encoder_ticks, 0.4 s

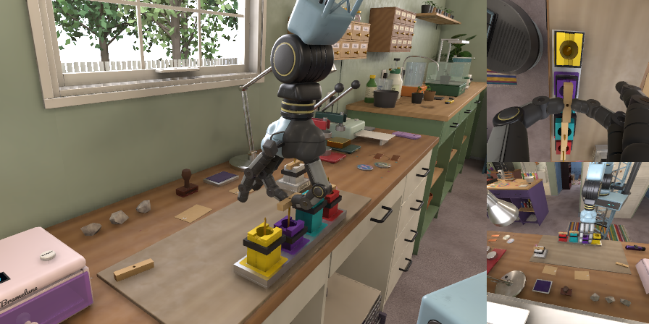R joints -14 23 -2 127 2 28 -16, 566 110 118, 3 1 -100, 89 45 3, 9, tips 0 -18 157, 30 94 176, 0 14 160, -30 105 172. Torso joints 471. Camera 32 463 415, 86 -40 -32, -42 -91 1
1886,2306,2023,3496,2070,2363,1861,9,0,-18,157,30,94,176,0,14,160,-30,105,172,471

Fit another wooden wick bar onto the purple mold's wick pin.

1897,2316,2032,3507,2077,2331,1846,0,0,-14,154,30,94,176,0,7,156,-30,108,170,471
